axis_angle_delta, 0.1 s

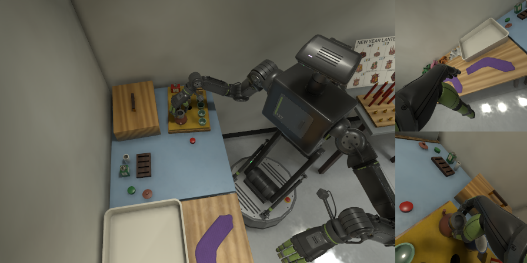R 330 -489 103, 1 1 -100, 98 -21 1, 43, tips 15 16 124, 24 74 126, 6 73 125, -10 43 56, -22 42 51. L 435 337 344, -1 1 -100, -96 29 1, 96, tips 15 12 123, 21 -106 124, 4 -106 125, -13 -107 122, -28 -104 102. Base. Camera 773 257 1236, -33 -43 -84, -80 60 0

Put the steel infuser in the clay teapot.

right position: 0.0 0.0 -0.6; gripper: 2.8; thumb: 0.1 1.5 -0.2; index: -0.1 -0.8 -0.1; middle: 0.0 -0.8 -0.2; ring: 0.0 0.0 0.0; little: 0.0 0.0 0.0
left position: 0.0 0.0 0.0
base: 0.0 0.0 0.0
